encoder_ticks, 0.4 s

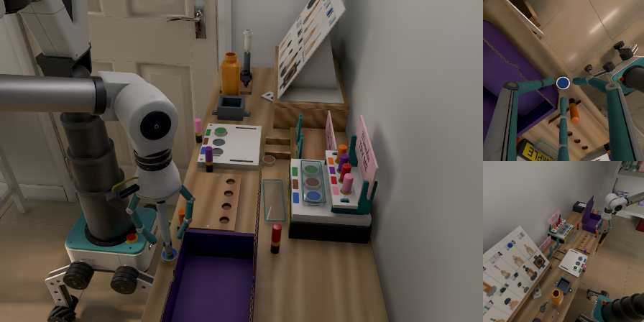R joints 82 90 -103 126 77 -73 -74, 380 -465 888, 0 0 -100, -36 93 0, 45, tips 0 -29 200, 25 14 199, -26 14 199. Torso joints 416. Base. Camera 572 -964 1486, -8 79 -61, 99 10 1
2986,3075,874,3479,2923,1219,1211,45,0,-29,200,25,14,199,-26,14,199,416,0,0,2048

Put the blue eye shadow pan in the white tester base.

2968,3062,861,3464,2906,1246,1218,46,0,-29,200,25,14,199,-26,14,199,416,0,0,2048
